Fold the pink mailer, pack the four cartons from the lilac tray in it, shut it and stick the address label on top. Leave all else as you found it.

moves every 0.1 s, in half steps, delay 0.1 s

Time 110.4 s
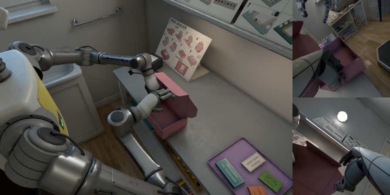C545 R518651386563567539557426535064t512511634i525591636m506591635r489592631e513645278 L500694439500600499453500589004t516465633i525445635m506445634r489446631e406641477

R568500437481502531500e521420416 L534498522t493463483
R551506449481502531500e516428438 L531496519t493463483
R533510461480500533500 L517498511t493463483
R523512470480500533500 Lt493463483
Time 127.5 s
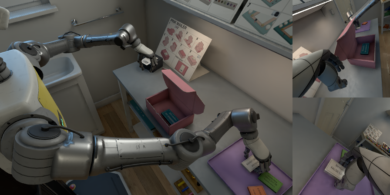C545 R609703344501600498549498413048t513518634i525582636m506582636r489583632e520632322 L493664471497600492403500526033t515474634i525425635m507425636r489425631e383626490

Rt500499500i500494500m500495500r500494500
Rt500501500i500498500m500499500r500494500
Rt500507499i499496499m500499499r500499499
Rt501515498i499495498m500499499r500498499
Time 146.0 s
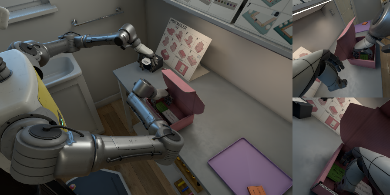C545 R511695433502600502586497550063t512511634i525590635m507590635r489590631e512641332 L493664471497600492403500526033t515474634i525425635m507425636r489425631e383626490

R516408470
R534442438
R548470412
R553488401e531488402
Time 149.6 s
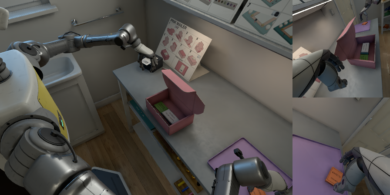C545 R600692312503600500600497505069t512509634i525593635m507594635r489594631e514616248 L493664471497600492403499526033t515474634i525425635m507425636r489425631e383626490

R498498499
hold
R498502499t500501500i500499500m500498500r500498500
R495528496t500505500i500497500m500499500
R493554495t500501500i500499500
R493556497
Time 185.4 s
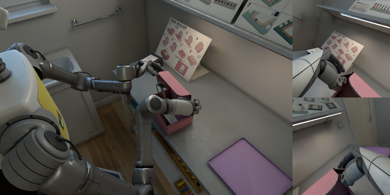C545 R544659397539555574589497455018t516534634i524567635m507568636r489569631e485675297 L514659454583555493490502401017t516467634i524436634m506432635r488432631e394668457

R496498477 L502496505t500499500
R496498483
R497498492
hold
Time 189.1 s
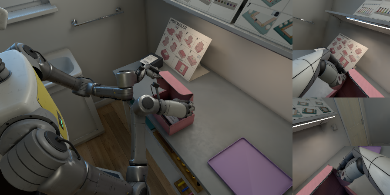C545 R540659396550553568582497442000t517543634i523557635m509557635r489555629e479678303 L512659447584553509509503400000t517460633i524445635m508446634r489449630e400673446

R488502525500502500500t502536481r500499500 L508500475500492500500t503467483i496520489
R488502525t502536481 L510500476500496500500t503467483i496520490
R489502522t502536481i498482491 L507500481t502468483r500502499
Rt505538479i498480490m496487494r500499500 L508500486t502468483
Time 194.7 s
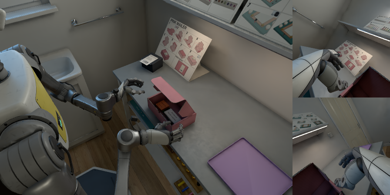C545 R526673372556535575582487444051t513518634i524584635m507584635r488585632e465679266 L482672446592536516512513401051t513483634i525415635m506415635r489415631e364675449

R542484459480474503500t498490500i500509500m500509500r500510500e558438420 L482464529507518526500t498509500i500491500m500491500r500491500e484456562
R531484482478470502500r500506500e563438439 L499462504508520529500r500494500e511462554
R525486497477468504500e568436454 L509462493509522532500
R525486502477468504500m500501500e569432463 L512464492508522533500
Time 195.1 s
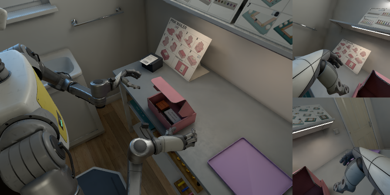C545 R533671367539548578592482465069t512508634i525593635m507593635r488594632e478665252 L481665448584554505494518402069t512491634i525407635m506407635r489406632e364666462

R525488503475468503500e569426467 L512464492508522533500
R525486503475468503500e570420472 L511464489509522532500
R525486503475468503500e570416476 L511464489509522532500
R525486503477468504500e568412482 L513466490509522532500
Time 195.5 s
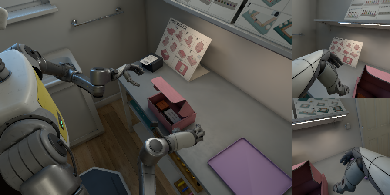C545 R538670368520562576598480490070t512508634i525593635m507594635r488594632e492649246 L483659446569572496474520406069t512492634i525406635m506407635r489406632e374658471

R524488505477468504500e565408487 L515464489508522533500
R526486506475468503500 L514464486508522533500
R526486506475468503500 L517464485511522532500
R524486505475466503500 L521466480511524530500
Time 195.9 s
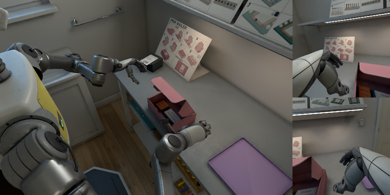C545 R542668369502575566597483516070t512508634i525593635m507594635r488594632e505631244 L486653443550586492455518413069t512492634i525406635m506407635r489406632e387648478

R523488507475466503500 L527468470511524530500
R525488508475468503500 L535472460512526529500
R529488509475468503500 L549478442516526524500e606456489
R530488510476468501500 L561480430518528520500e613458476
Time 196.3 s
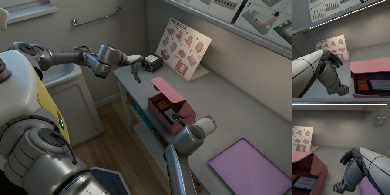C545 R547667370486585551591491541070t512508634i524593635m507594635r488594632e515612248 L493648435530595494436515425069t512492634i525406635m506407635r489406632e406639479

R533488515475468498500 L566482421520530519500e616458465
R536490519474470496500 L566484417519530516500e610458458
R542492525475470492500 L566484417519530516500e606456452
R547494532477470488500 L561484423517528516500e594458449
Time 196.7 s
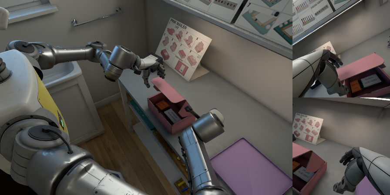C545 R555666373478593531578498562070t512508634i525593635m507594635r488594632e523596259 L507645418516599504420515442069t512492634i525406635m506407635r489406632e430629470

R554496537476472484500 L539488451511518509500e557472467
R553498539479474483500
R532498528486484486500
hold
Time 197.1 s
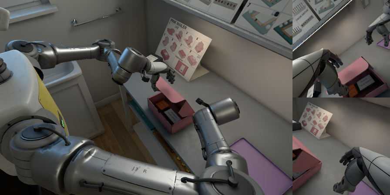C545 R566666380483598514566500575070t512508634i524593635m507594635r488594632e529588274 L513644412512599508415514450069t512492634i525406635m506407635r489406632e438626466

R498496499499500497500
R497498497
hold
hold
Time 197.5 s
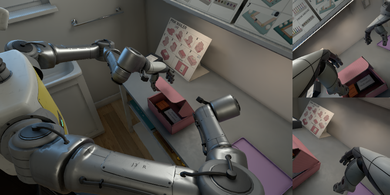C545 R566666379484598514566500575070t512508634i524593635m507594635r488594632e529588274 L512644412512599508415514450069t512492634i525406635m506407635r489406632e438626466

hold
R495496502
R495496502 L496498500
hold
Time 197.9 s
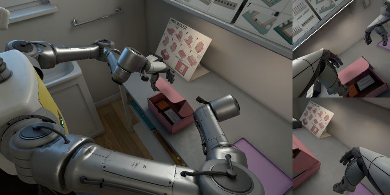C545 R566666380484598514566500575070t512508634i524593635m507594635r488594632e529588274 L512644412512599507415514450069t512492634i525406635m506407635r489406632e437626466

R497498503
hold
L497498503
R501500513499492497500
R507506535494478493500
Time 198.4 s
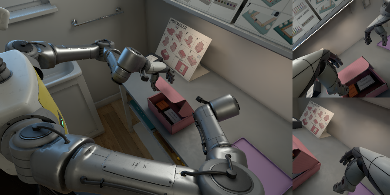C545 R566666380484598514566500575070t512508634i524593635m507594635r488594632e529588275 L512644412512599507415514450069t512492634i525406635m506407635r489406632e437626466

R513508553490468492500
R515510560490466492500
R515508560491466490500
R514508557491466490500
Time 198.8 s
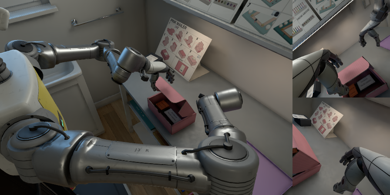C545 R570669391487599505547502588070t512508634i524593635m507594635r488594632e532586292 L512644413512599507415514450069t512492634i525406635m506407635r489406632e437626466

R507510559493466491500
R499514562494464493500
R486518568494464498500
R469524572496464505500
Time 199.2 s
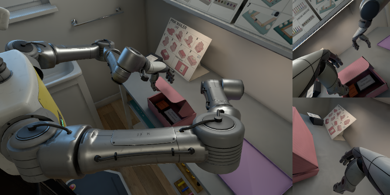C545 R571672403491600497523504597070t512508634i524593635m507594635r488594632e532592308 L512644412512599508415514450069t512492634i525406635m506407635r489406632e437626466

R458526573497464507500e482552603
R453528574499464508500e474552608
R449528572501466509500 L507502505
R445534566500466511500 L523508513
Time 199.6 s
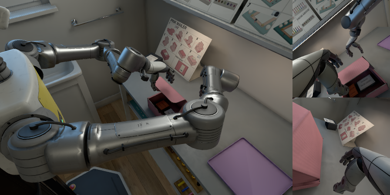C545 R563678419487599493497507600070t512508634i524593635m507594635r488594632e528602329 L512644412512599508415514450069t512492634i525406635m506407635r489406632e437626466

R441540556500466511500 L535512520
R433550542500464511500 L538518524
R431554526501468509500 L524522516
R432554509501476507500 L501530503
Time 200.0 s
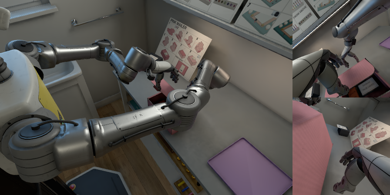C545 R551688430480597489471505596070t512508634i524593635m507594635r488594632e516613350 L520648417512599507415514450069t512492634i525406635m506407635r489406632e437626466

R447540498501486503500 L485534490e487518501
R473516493 L480538485
L482538486
L483540489
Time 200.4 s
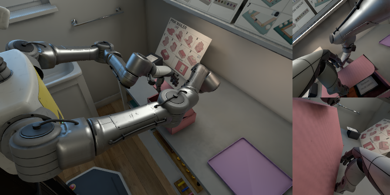C545 R543695431479597488462503593070t512508634i524593635m507594635r488594632e514616351 L517655416512599507415514450069t512492634i525406635m506407635r489406632e434631466

L486538492
L488540493t500500499
L495542496i500502501r500501500
L504542501t501490500i500505500m500502500r500505500e492514499
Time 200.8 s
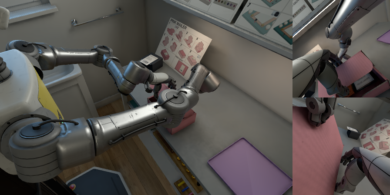C545 R543695431479597488463504593070t512508634i524593635m507594635r488594632e514616351 L515663414513599507415515450076t511496634i525405635m506405635r489406631e432636465

L511540509499500502500t502481500i499510500m500504500r500502500
L522534515t502479500i499511500m500506500r500502500
L519528512t500492500i500505500m500502500r500501500
L507530503t499497500i500506500m500505500
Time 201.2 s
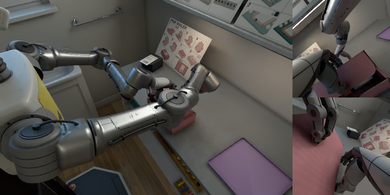C545 R543695431479597488463504593070t512508634i524593635m507594635r488594632e514617351 L518671416512599507415514450057t513483634i524412635m506409635r489408631e431638464

L495534496t498499500
L488536493t499497500i500505500m500505500r500501500
L488538493t499496499i500503500m500501500
L493542497t499497499i501500500e491514496
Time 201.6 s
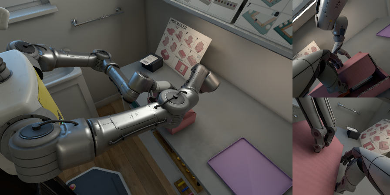C545 R543695431479597488463504593070t512508634i524593635m507594635r488594632e514617351 L517677415513599507415515450056t513486634i524415635m506413635r489410632e428642463

L496536499t500498499e494508498
Rt500500499
Lt500495500
Li500499500
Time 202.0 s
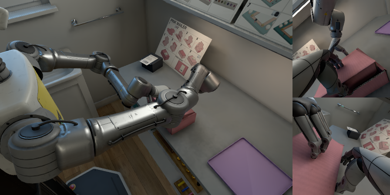C545 R543695431479597488463503593070t512508634i524593635m507594635r488594632e514617351 L517682415513599508415515450061t512491634i525415635m506413634r489410632e428643463

Lt501494500
Lt501494500
hold
R497498492t500500501
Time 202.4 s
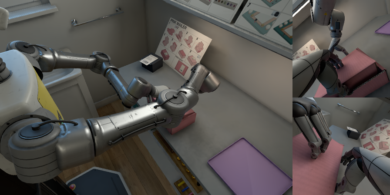C545 R543695431479597488463503593070t512508633i524593635m507594635r488594632e514617351 L517682415513599508415515450062t512492634i525414635m506413634r489410632e428643463

R496498490 Lt501494500
hold
hold
hold
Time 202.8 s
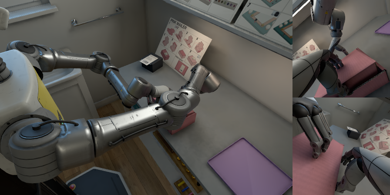C545 R543695430479597488463504593068t512510634i524594635m507594635r488594632e515617349 L517682415513599508415515450063t512492634i525414635m506413634r489410632e428643463

Rt500497500i501500501 L485486494
L468468483
R495496496500500500500 L453464472
Ri500501500 L448474468t500501500i500496500m500498500r500499500
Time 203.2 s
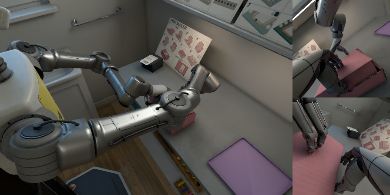C545 R543695430479597488463504593070t512508634i525594636m507594635r488594632e515617349 L511677412512599507415514450058t513487634i525414635m506412635r489410632e427643463

Rt500507500i500497500m500498500 L460500477t499505500i500493500m500494500r500496500e492508499
R494490498501500498500t501515499i499493499m500496499 L479524487e492508499
R502452501505500493500t501522498i499489499m500494499e525470476 L493538495r500497500
R509412499507500488500t501520497i499488499m500492499r500492500e545444447 L496542499
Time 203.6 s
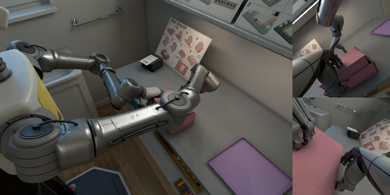C545 R543692431481597489462503593052t514521634i524588635m507590635r488594632e517614346 L506681409512599507415514450068t512491634i525407635m506407635r489406632e425645463

R512400477510498487500t501518496i500487498m500489499r500489500e553436427 L496542499
R507414451510496487500t500514496i500487498m500488499r500487500 L497540497m500499500
R502442421509494489500t498492502i501501501m500501501r500501500 L499526497m500498501
R498466398507492492500t498490504i501502502m500502502r500502500 L497514497i500499501m501498502
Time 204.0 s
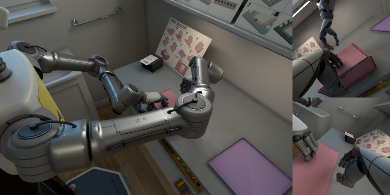C545 R545674422492600495460502592024t517537631i524574634m507579634r488583632e529601325 L506687409514599508415516450070t512492634i525406635m506406634r489406632e423648462

R498480387505492493500i501501501m500499501r500499500 L500498500
R501482386505490493500i500497500r500494500e515476383 L500480500
R499482385505490493500m500495500e507478386 L500464500m501500502
R496480393505490493500t500504499i500499500m500499500r500494500e500480399 L498456499
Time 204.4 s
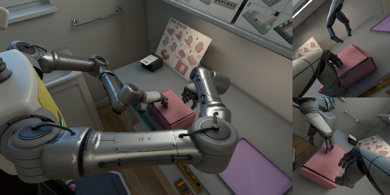C545 R545671399498600499455500589034t515527634i525575635m507578635r488581632e533596299 L506683409512599507415514450070t512492634i525406636m507405636r489406632e424647462

R493484431t501512497i499495499m500498499r500495500 L496470499m500501499
Rt500499500i500499500m500498500
Ri500501500 L499498504m499500499
R500500504500500500500
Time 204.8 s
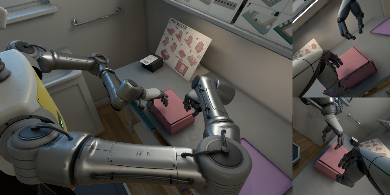C545 R545669390500600500452500588029t515529634i525574635m507575635r488576632e532594290 L506680408512599507415514450070t512492634i525406636m507406635r489406632e425645463

hold
R497498497
hold
hold
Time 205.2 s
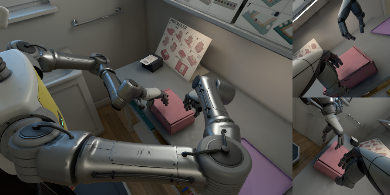C545 R545669390500600501452500588033t515527634i525575635m507575635r488576632e532594290 L506679409512599507415514450070t512492634i525406636m506406635r489406632e425645463

L498500499
R499500504
L497498497
hold
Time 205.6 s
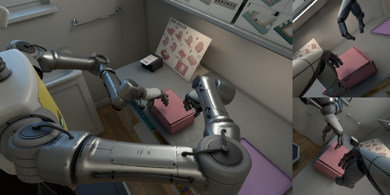C545 R545669391500600500452500588033t515527634i525575635m507575635r488576632e532594290 L506680408512599507415514450070t512492634i525406636m506406635r489406632e425645462

hold
L497498501
L487486521
L468462552
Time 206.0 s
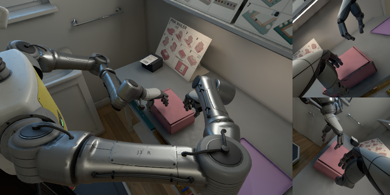C545 R545669390500600500452499588033t515527634i525575635m507575635r488576632e532594290 L505679410512599507415514450070t512492634i525406636m506406635r489406632e424645463

L455450581501498496500t501496500i500502499m500503500r500503500e445466568
L450458596506498491500t501492500i500505499m500507500r500507500e428464572
L453472602509496489500t502489500i500508500m500510500r500510500e416470565
L455484602512494486500t502489500i500510500m500511500r500511500e407474555
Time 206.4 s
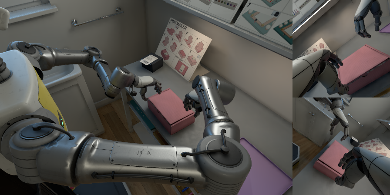C545 R545669391500600500452500588033t515527634i525575635m507575635r488576632e532594290 L496670429517598511416520449057t513485634i525411635m506412635r489412632e410638477

L456492603514492482500t502490500i500511500m500511500r500511500e403476549
L457494606515492480500t501491500i500511500m500511500r500511500e399474541
L457494606516492481500t501492500i500511500m500505500r500505500e400472535
L457492606515492480500t500499500i500504500m500505500r500505500e403468528
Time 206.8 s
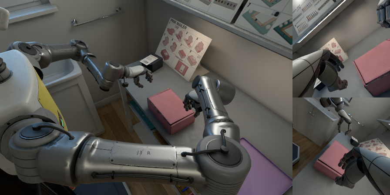C545 R545669391500600500452500588033t515527634i525575635m507575635r488576632e532594290 L488668451529593522423536448032t515473634i525425635m506425635r489425632e388633487

L456494605514492482500t500498500i500504500m500503500e402468523
L457494606514492482500t500501500i500501500m500501500e410468515
L458494604515492480500t500492499i499505499m500501499e416464511
L458494604515492480500t500499500i500501500m500501500e420466507
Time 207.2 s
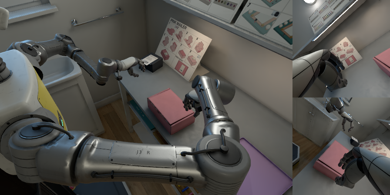C545 R545669391500600500452500588033t515527634i525575635m507575635r488576632e532594290 L480667474540586533432551448028t515472634i525429635m506427635r489428632e368625491

L458494604515492480500t500498500i500501500e428470501
L458494604515492480500t500492498i500505499m500504499e438472499
L458494604515492480500t500499500i500501500m501500500e445474497
L460494605515492480500t500502501i500498501e452478496
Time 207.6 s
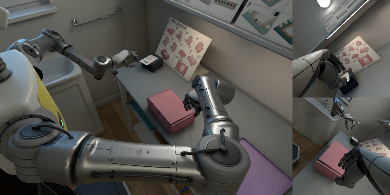C545 R545669391500600500452500588033t515527634i525575635m507575635r488576632e532594290 L472665497549575544443566450018t516465633i525433634m506430634r489428632e353618491

L468496580512494486500i500496501m500498501e471484497
L484496539e490496498
Le503504499
L499496497501498498500
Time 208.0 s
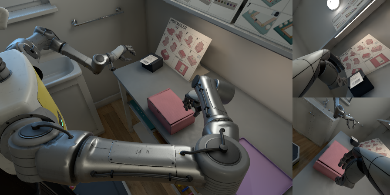C545 R545669391500600500452500588033t515527634i525575635m507575635r488576632e532594290 L468665508552570549449572453026t515470634i525429635m506428635r489428632e349616490

hold
L499498497
L506518502504500495500
R495498496 L516556513512500487500
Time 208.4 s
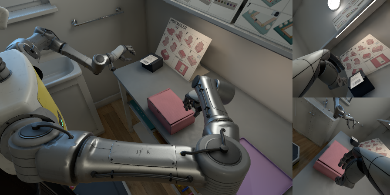C545 R545669391500600500452500588033t515527634i525575635m507575635r488576632e532594290 L468666508553568550451573453026t515470634i525429635m506428635r489428632e349618490

R494498498500502500500 L524586520518500481500e541590480
R496500499 L527596524521498480500e552594473
L533582531517500483500e560582474
L544562539512500487500e567560479
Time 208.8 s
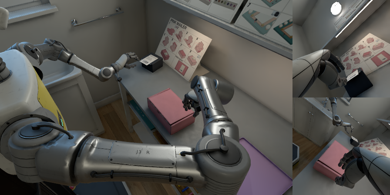C545 R544669391500600500453500588033t515527634i525575635m507575635r488576632e532594290 L475684514561554558461584463026t515470634i525429635m506428635r489428632e359636485

L550534546
L546512542501500498500
L530500527500500500500
L513496512
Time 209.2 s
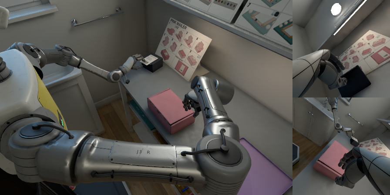C545 R544669391500600500453500588033t515527634i525575635m507575635r488576632e532594290 L484689523563550560464587466026t515470634i525429635m506428635r489428632e369641483

R497496497
hold
Lt501496500i500504500m500504500r500504500
Lt501494500i500505500m500505500r500506500
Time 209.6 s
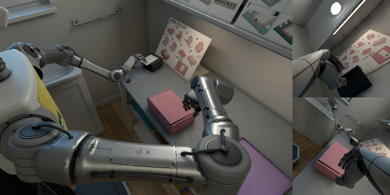C545 R544669391500600500453500588033t515527634i525575635m507575635r488576632e532594290 L484689524563550560464587466025t515470634i525429635m506429635r489429632e369641483

Li500505500m500505500
Lt501495500i500505500m500505500r500506500
Lt501496500i500505500m500505500r500506500
Lt501496500i500505500m500505500r500506500
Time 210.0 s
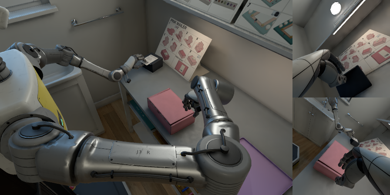C545 R544669391500600500453500588033t515527634i525575635m507575635r488576632e532594290 L484689524563550560464587465011t516463634i525436636m506436636r489437632e369641483

Lt501496500i500506500m500505500r500506500
Lt501496500i500506500m500505500r500506500
Lt501496500i500506500m500506500
Lt501496500i500502500m500505500
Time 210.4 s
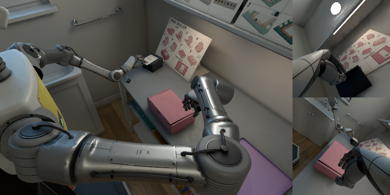C545 R544669391500600500453500588033t515527634i525575635m507575635r488576632e532594290 L484689524563550560464587465002t517459635i525442636m506441636r489444632e369641483

Lt500496499i500503499m500501499r500504500
Lt501491497i499504498m500501498
Lt501490496i499505497
Lt501489497i499507498m500503499r500503498
